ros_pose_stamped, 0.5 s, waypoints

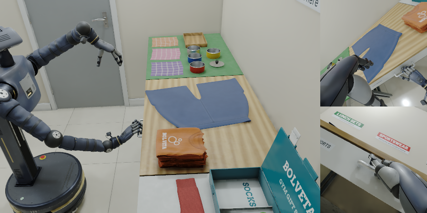R 753 -78 4, 86 34 -38, 36 13 93, 0, tips 64 96 80, 23 81 105, 5 84 111, -13 78 106, -31 68 91. L 611 -20 435, 0 0 -100, -100 0 0, 96, tips 15 12 123, 21 -106 124, 4 -106 125, -13 -107 122, -28 -104 102. Base. Camera 918 -1390 1052, -3 83 -55, 100 0 -5
right_pose: {position: {x: 0.7530, y: -0.0778, z: 0.0043}, orientation: {x: 0.472, y: 0.683, z: 0.462, w: 0.311}}
right_gripper: {position: 0.0000}
right_thumb: {thumb_x: 0.0640, thumb_y: 0.0959, thumb_z: 0.0797}
right_index: {index_x: 0.0228, index_y: 0.0814, index_z: 0.1055}
right_middle: {middle_x: 0.0045, middle_y: 0.0845, middle_z: 0.1114}
right_ring: {ring_x: -0.0132, ring_y: 0.0785, ring_z: 0.1056}
right_little: {little_x: -0.0312, little_y: 0.0678, little_z: 0.0911}
left_pose: {position: {x: 0.6108, y: -0.0204, z: 0.4350}, orientation: {x: 0.707, y: -0.707, z: 0.000, w: 0.000}}
left_gripper: {position: 0.0960}
left_thumb: {thumb_x: 0.0151, thumb_y: 0.0120, thumb_z: 0.1231}
left_index: {index_x: 0.0211, index_y: -0.1057, index_z: 0.1242}
left_middle: {middle_x: 0.0040, middle_y: -0.1062, middle_z: 0.1253}
left_ring: {ring_x: -0.0126, ring_y: -0.1069, ring_z: 0.1215}
left_little: {little_x: -0.0281, little_y: -0.1044, little_z: 0.1022}
base: {forward: 0.0000, left: 0.0000, turn_left: 0.000}

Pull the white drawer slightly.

right_pose: {position: {x: 0.7517, y: -0.0773, z: -0.0067}, orientation: {x: 0.472, y: 0.683, z: 0.462, w: 0.312}}
right_gripper: {position: 0.0005}
right_index: {index_x: 0.0237, index_y: 0.0794, index_z: 0.1042}
right_middle: {middle_x: 0.0045, middle_y: 0.0850, middle_z: 0.1116}
right_ring: {ring_x: -0.0132, ring_y: 0.0779, ring_z: 0.1062}
right_little: {little_x: -0.0323, little_y: 0.0689, little_z: 0.0913}
left_pose: {position: {x: 0.6105, y: -0.0203, z: 0.4351}, orientation: {x: 0.707, y: -0.707, z: 0.000, w: 0.000}}
base: {forward: -0.0002, left: 0.0000, turn_left: 0.000}
